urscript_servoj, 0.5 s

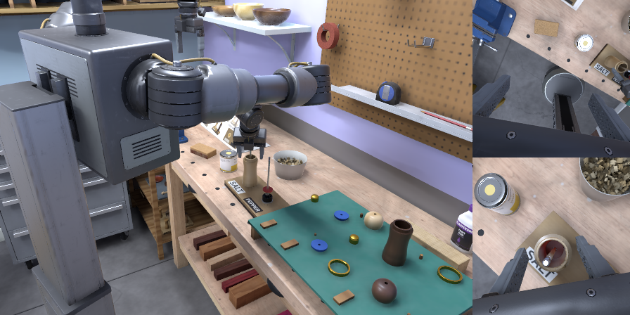R joints 85 12 -107 95 -54 -25 -48, 560 -18 144, 35 24 -91, 58 -81 1, 67. L joints 136 26 -130 88 -75 41 144, 555 290 468, 0 0 -100, 0 -100 0, 110. Torso joints 918. Base. Camera -319 -783 725, 65 61 -45, 69 -72 1
servoj([1.4791, 0.2101, -1.8672, 1.6618, -0.9495, -0.4314, -0.8350]) # right
rq_move(99) # right
servoj([2.3692, 0.4463, -2.2762, 1.5423, -1.3055, 0.7103, 2.5049]) # left
rq_move(0) # left
set_torso([0.918])
set_base([0.000, 0.000, 0.0000])

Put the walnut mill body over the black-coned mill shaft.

servoj([1.5286, 0.2478, -1.8410, 1.7916, -1.0489, -0.4592, -0.6640]) # right
servoj([2.3702, 0.4470, -2.2747, 1.5455, -1.3056, 0.7093, 2.5076]) # left
set_base([0.000, 0.000, 0.0003])
